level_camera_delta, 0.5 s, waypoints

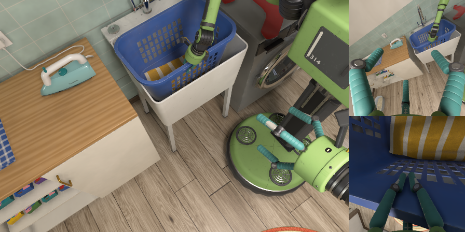R -37 1015 731, -38 93 -1, 37 16 92, 14. L 145 475 196, -56 32 77, 82 3 58, 102. Camera 1863, -9 90 42, 100 9 0

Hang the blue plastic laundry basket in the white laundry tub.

R500499502501500499558 L502500499500500500500
